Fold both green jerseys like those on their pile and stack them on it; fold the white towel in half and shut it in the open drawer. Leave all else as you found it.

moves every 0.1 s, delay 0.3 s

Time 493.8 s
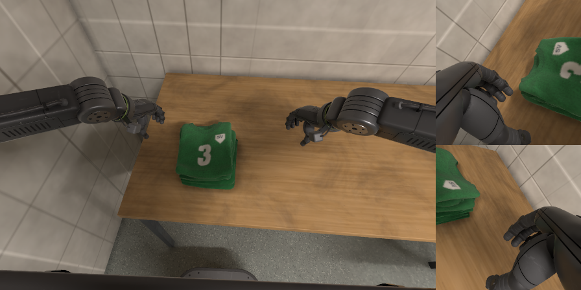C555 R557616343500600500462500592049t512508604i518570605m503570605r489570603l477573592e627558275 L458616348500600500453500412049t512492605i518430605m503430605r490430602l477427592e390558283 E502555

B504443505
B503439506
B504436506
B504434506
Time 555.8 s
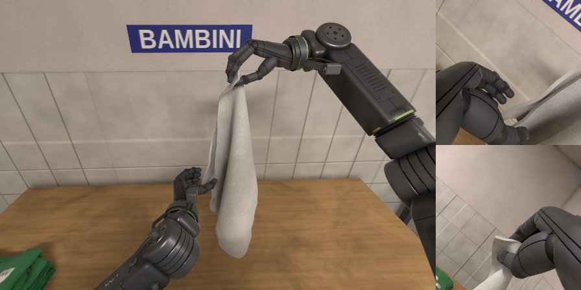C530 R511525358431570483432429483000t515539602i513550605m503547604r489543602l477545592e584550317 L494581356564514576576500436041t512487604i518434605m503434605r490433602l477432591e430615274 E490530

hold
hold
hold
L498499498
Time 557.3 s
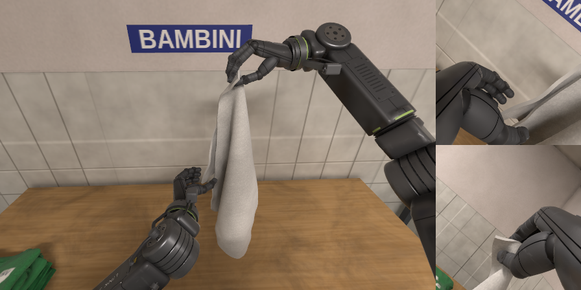C530 R511525358431570483432429483000t515539602i513550605m503547604r489543602l477545592e584550317 L494581356564514576576500436041t512487604i518434605m503434605r490433602l477432591e430615274 E490530

Lt501490498i500506499m500504499r500503500l500503500
Lt500503501i500500501m500501501r500501500
Lt500499500i500501500r500505500l500505500
Lt500491498i500505499m500503500
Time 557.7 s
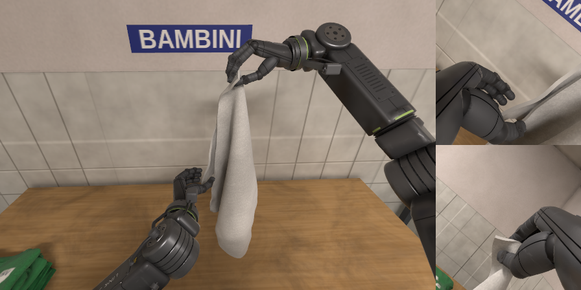C530 R511525358431570483432429483000t515539602i513550605m503547604r489543602l477545592e584550317 L494581356564514576576500436029t513479604i518438605m503437605r490436602l477435591e430615274 E490530

Lt500501500i500503500m500504500
Lt500493498i500504499m500503499
Lt500504502i500499501m500501500r500501500l500502500
Lt500502501r500502500l500503500
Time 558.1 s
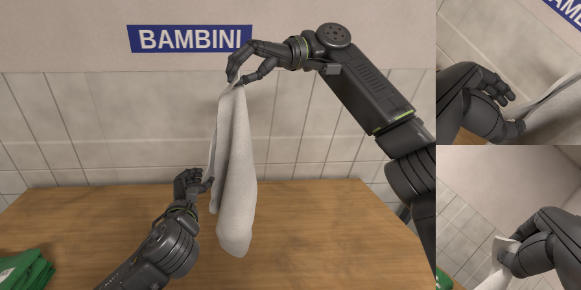C530 R511525358431570483432429483000t515539602i513550605m503547604r489543602l477545592e584550317 L494581356564514576576500436022t513475603i518442605m503439605r490441602l477439591e430615274 E490530

Lt501492498i500505499m500503499
Lt500501500i500502500m500503500
Lt500491498i500505499
Lt499506502i500498501m500500501
Lt500499500i500501500r500504500l500503500
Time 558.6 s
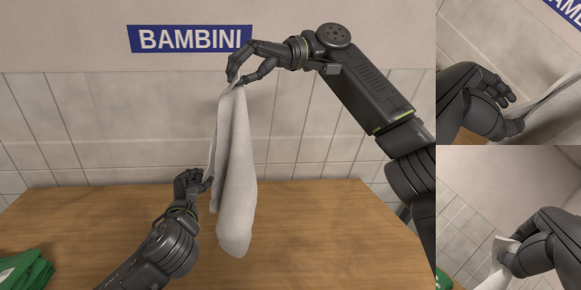C530 R511525358431570483432429483000t515539602i513550605m503547604r489543602l477545592e584550317 L494581356564514576576500436021t513475604i518443605m503442605r490443602l477442591e430615274 E490530

Lt501491497i500505499m500503499r500506500l500505500
Lt500501500i500500501m500501500r500502500l500502500
Lt500493498i500503499m500503499
Lt499506503i500499501m500500501r500501500l500501500
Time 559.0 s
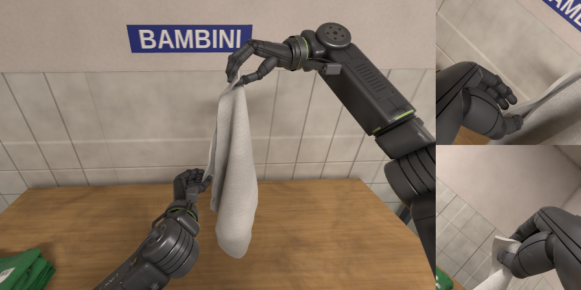C530 R511525358431570483432429483000t515539602i513550605m503547604r489543602l477545592e584550317 L494581356564514576576500436017t513474604i518445605m503444605r490444602l477443591e430615274 E490530

Lt500504501r500503500l500503500
Lt501493497i500506498m500503499r500505500l500504500
Lt500501500i500501500m500502500r500501500l500501500
Lt500497500i500502500r500502500l500502500
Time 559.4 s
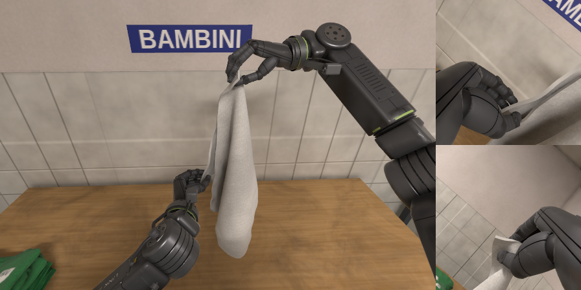C530 R511525358431570483432429483000t515539602i513550605m503547604r489543602l477545592e584550317 L494581356564514576576500436010t513470603i518448605m503446605r490447602l477446591e430615274 E490530

Lt501490497i499505499m500503499r500502500
Lt503477490i499512495m500506497l500502500
Lt503474487i499515494m500508497r500503500l500502500
Ll500502500
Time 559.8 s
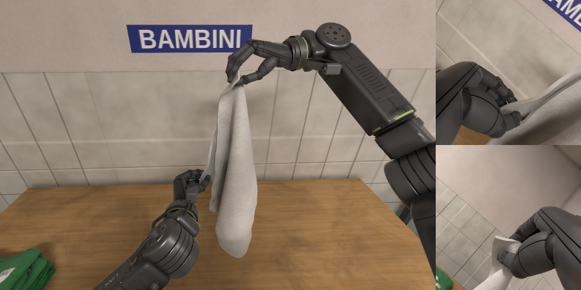C530 R511525358431570483432429483000t515539602i513550605m503547604r489543602l477545592e584550317 L494581356564514576576500436008t513469603i518450605m503447605r490450602l477449591e430615274 E490530

Ll500502500
Lt503478487i500516493m501506498r500502500l500503500
Lt503477487i499517493r500502500
Lm501506498
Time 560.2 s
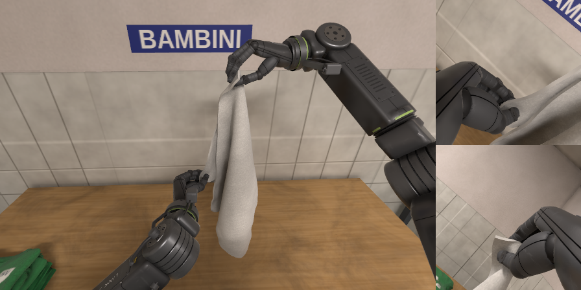C530 R511525358431570483432429483000t515539602i513550605m503547604r489543602l477545592e584550317 L494581356564514576576500436000t513462602i517451605m503452604r490454602l477451591e430615274 E490530

hold
Lm501506498r500501500l500501500
Li502518493
Lr500501500
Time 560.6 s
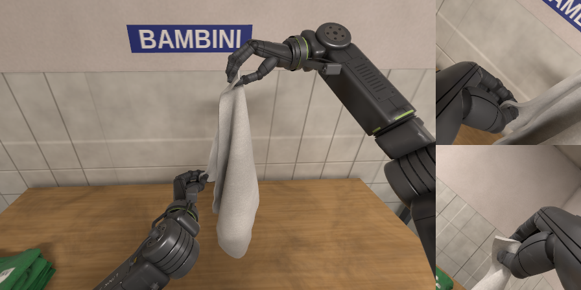C530 R511525358431570483432429483000t515539602i513550605m503547604r489543602l477545592e584550317 L494581356564514576576500436000t512461602i515452605m503452604r490455602l477454591e430615274 E490530

Lt505477487m501507497l500501500
Li502518492r500501500
hold
Lm502507497r500501500l500501500
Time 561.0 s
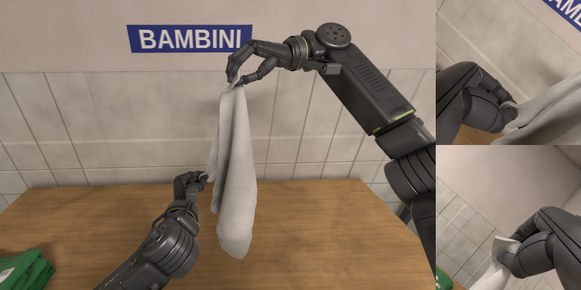C530 R511525358431570483432429483000t515539602i513550605m503547604r489543602l477545592e584550317 L494581356564514576576500436000t512462602i515452605m502453604r490456602l477455591e430615274 E490530

hold
hold
hold
hold
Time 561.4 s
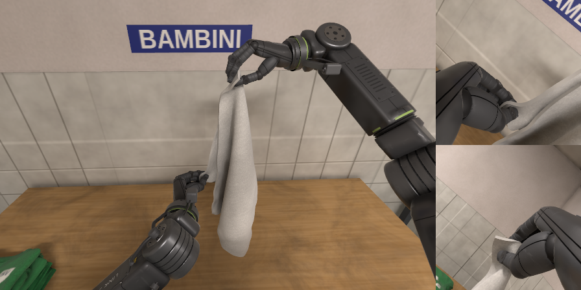C530 R511525358431570483432429483000t515539602i513550605m503547604r489543602l477545592e584550317 L494581356564514576576500436000t512461602i516452605m502453604r490457602l477456591e430615274 E490530

hold
hold
hold
hold
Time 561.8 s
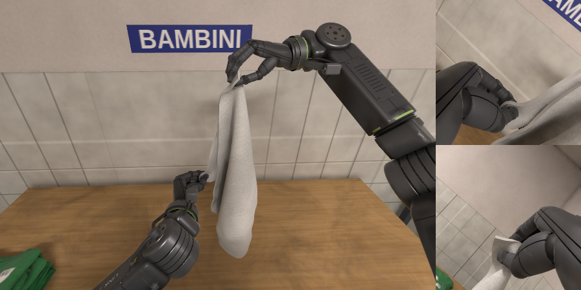C530 R511525358431570483432429483000t515539602i513550605m503547604r489543602l477545592e584550317 L494581356564514576576500436000t513461602i516452605m502453604r490458602l477456591e430615274 E490530

hold
hold
hold
hold
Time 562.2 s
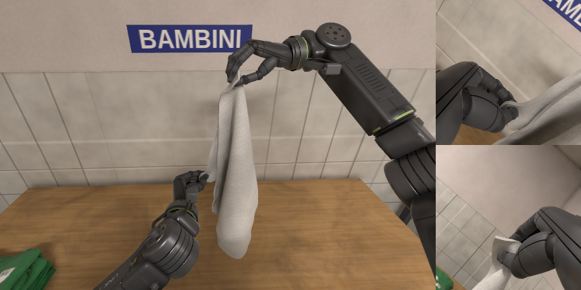C530 R511525358431570483432429483000t515539602i513550605m503547604r489543602l477545592e584550317 L494581356564514576576500436000t513461602i516452605m502453604r490458602l477456591e430615274 E490530

hold
hold
hold
hold
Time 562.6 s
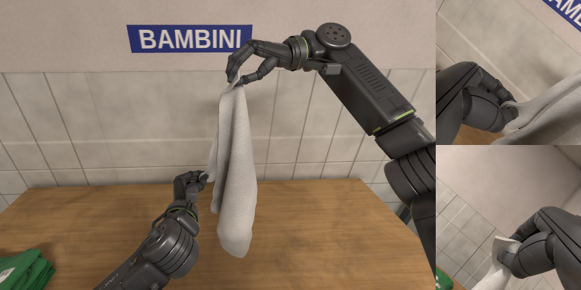C530 R511525358431570483432429483000t515539602i513550605m503547604r489543602l477545592e584550317 L494581356564514576576500436000t513461602i516452605m502453604r490458602l477456591e430615274 E490530

hold
hold
hold
hold
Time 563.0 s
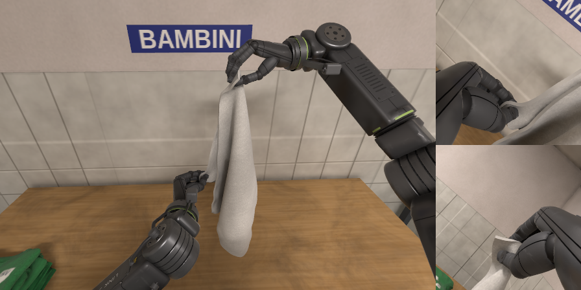C530 R511525358431570483432429483000t515539602i513550605m503547604r489543602l477545592e584550317 L494581356564514576576500436000t513461602i516452605m502453604r490458602l477456591e430615274 E490530

hold
hold
hold
R499500498 L498499500499500502500
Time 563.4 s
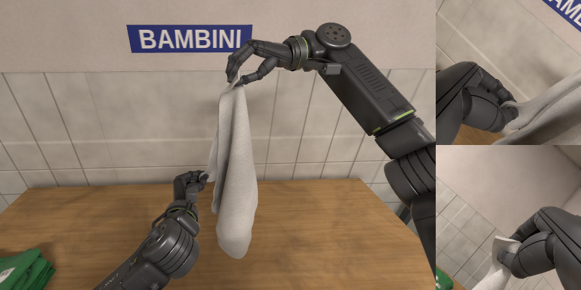C530 R511525358431570483432429483000t515539602i513550605m503547604r489543602l477545592e584550317 L494581356564514576576500436000t513461602i516452605m502453604r490458602l477456591e430615274 E490530

R499500498501500499500 L496498501497502503500
R500501498 L494497504494503505500
R500502498 L492497505492505506500t504476486
R500503498 L490496507490506508500
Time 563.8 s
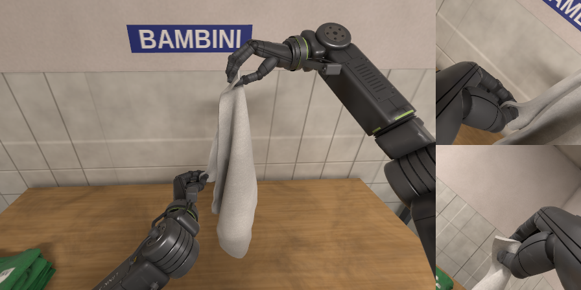C530 R511525358431570483432429483000t515539602i513550605m503547604r489543602l477545592e584550317 L494581356564515576576501435000t513461602i516452605m502453604r490458602l477456591e430615274 E490530

R499503497 L489496508489507509500
R499503497 L489495508489508510500
R499503497500499499500 L489495508490508510500
R500503497 L489494507491508510500
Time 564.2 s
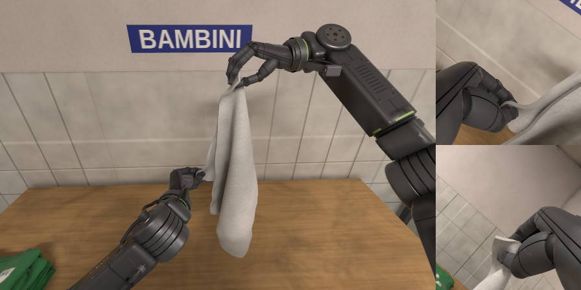C530 R511526358431571483431429483000t515539602i513550605m503547604r489543602l477545592e584551316 L492581358566527570572499431000t512461602i516452605m502452604r490458602l477456591e426611277 E490530

R500503496 L489494507491508509500
R500504496501500499500 L490494507492508509500e486476510
R500504496 L490494507493509509500e487476509
R500504496501500498500 L491495507494509509500e485474508
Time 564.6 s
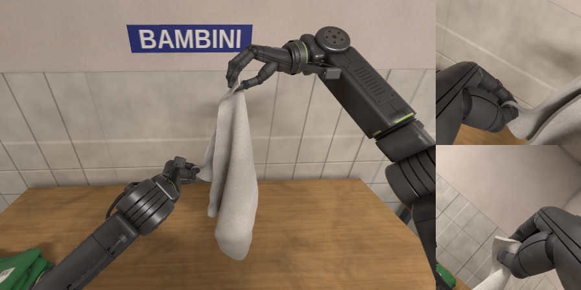C530 R511527358432571483431430482000t515539602i513550605m503547604r489543602l477545592e585551316 L488580361568543559566499425000t512461602i516452605m502452604r490458602l477456591e422603281 E490530

R499504495 L491495506495508508500e484470508
R499504495 L491495506496508508500e484469507
R499504495500500499500 L491495505496507508500e486473505
R500504495 L491494505498507507500e489477504
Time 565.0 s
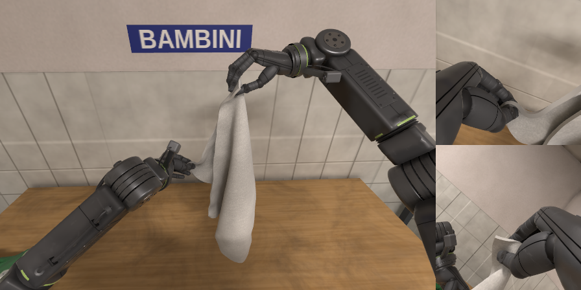C530 R511529357433573484430431482000t515539602i513550605m503547604r489543602l477545592e586552316 L485579364569556546557499418000t513461602i516452605m502452605r490458602l477456591e415593285 E490530

R500504495500500499500 L491494504499507507500e490480502
R500504494501500498500 L492494504500508507500e491483501
R499504493 L492494504500509507500
R499505492 L492494504501509506500
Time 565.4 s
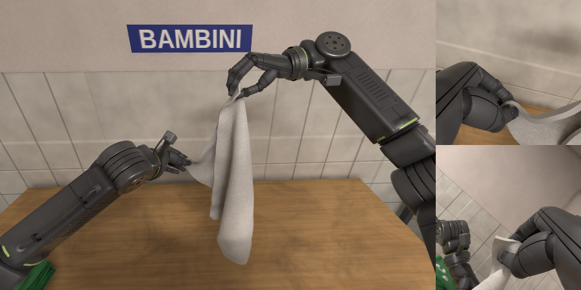C530 R511531356434573484429432482000t515539602i513550605m503547604r489543602l477545592e587553315 L482577366567563539551500414000t513461602i516452605m502452605r490458602l477456591e412586286 E490530

R499505491500500498500 L492493504502510506500
R500505490 L492493505502511506500
R499505489501500498500 L492493504502512507500
R499505488501500498500 L492493504503512507500e498495500
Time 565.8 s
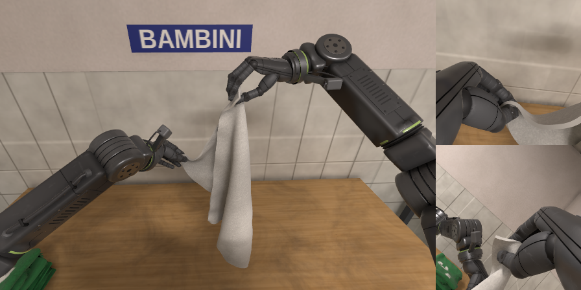C530 R511533354435575484428433482000t515539602i513550605m503547604r489543602l477545592e589554314 L479576368565569532539505408000t513461602i516452605m502452605r490458602l477456591e408580286 E490530

R499505488501500497500 L492493504504513507500e499497500
R499505487 L492492504504513506500
R499505486500500498500 L493492504503513506500
R498505486500500498500 L494492503503513506500
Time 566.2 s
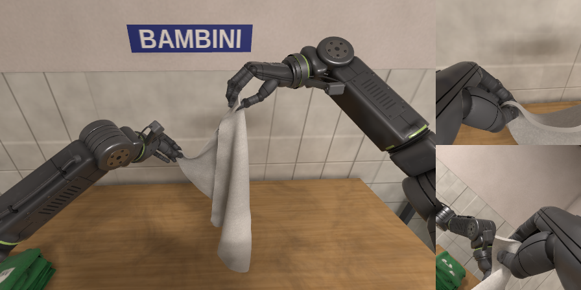C530 R511535351437576485426435481000t515539602i513550605m503547604r489543602l477545592e591555313 L477574369564573525527509404000t513461602i516452605m502453604r490458602l477456591e407577286 E490530

R499506486500500497500 L494493502504514506500
R499506486501500497500 L495492502504514506500
R499506486501500497500 L495493502504513506500
R499504490 L497495501503509504500i500519492
